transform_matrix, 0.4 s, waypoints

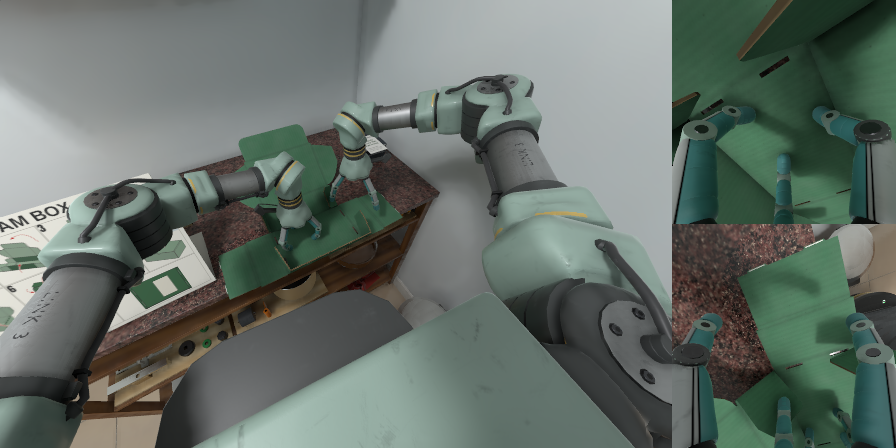R 545 -312 891, -3 -13 -99, -71 70 -7, 142, tips 0 -82 147, 72 41 147, -72 42 145. L 500 -91 837, -1 0 -100, 100 8 -1, 74, tips 0 45 147, 38 -23 146, -39 -23 147. Base. Head -24 51. Camera 92 -31 1395, 57 -25 -78, -41 -91 0
right matrix: -0.704 -0.709 -0.029 0.545 -0.701 0.701 -0.131 -0.312 0.113 -0.072 -0.991 0.891; gripper: 0.142; thumb: 0.000 -0.082 0.147; index: 0.072 0.041 0.147; middle: -0.072 0.042 0.145
left matrix: -0.083 0.997 -0.006 0.500 0.997 0.083 -0.002 -0.091 -0.002 -0.006 -1.000 0.837; gripper: 0.074; thumb: 0.000 0.045 0.147; index: 0.038 -0.023 0.146; middle: -0.039 -0.023 0.147
base: 0.000 0.000 0.000
head: -0.422 0.898

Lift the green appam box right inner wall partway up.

right matrix: -0.705 -0.709 -0.034 0.544 -0.700 0.702 -0.131 -0.359 0.117 -0.069 -0.991 0.896; thumb: 0.000 -0.081 0.147; index: 0.071 0.041 0.147; middle: -0.072 0.041 0.146
left matrix: -0.087 0.996 0.003 0.499 0.996 0.087 0.002 -0.091 0.001 0.003 -1.000 0.825; gripper: 0.081; index: 0.040 -0.025 0.149; middle: -0.048 -0.022 0.148
base: 0.000 0.000 -0.001
head: -0.418 0.899
